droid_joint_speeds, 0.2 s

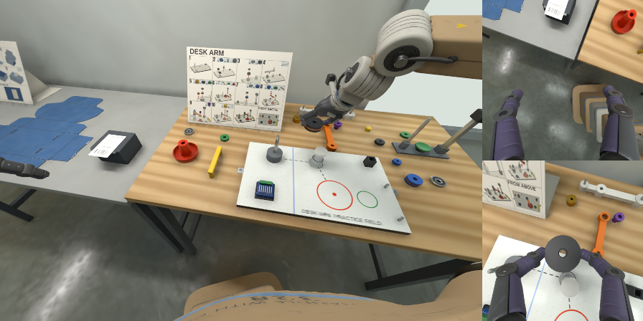R joints 118 49 -114 106 -68 -14 -117, 515 -360 963, 52 -8 -85, -15 -99 0, 50, tips 0 -33 146, 0 33 147. L joints 162 53 -129 125 -78 27 -116, 356 356 1079, 29 0 -96, 0 -100 0, 126, tips 0 75 146, 0 -74 147. Torso joints 455. Base. Head -13 49. Camera 101 -17 1321, 64 -15 -75, -22 -98 0

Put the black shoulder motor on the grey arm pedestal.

[-0.04, -0.71, 0.22, -0.05, -0.20, 0.11, 0.49, 0.72, 0.000, 0.000, 0.000, 0.000, 0.000, 0.000, 0.00, 0.00, 0.00, 0.00, 0.00, 0.00, 0.00, 0.00, 0.000, 0.000, 0.000, 0.000, 0.000, 0.000, -0.001, 0.000, 0.000, 0.00, 0.00, 0.00]
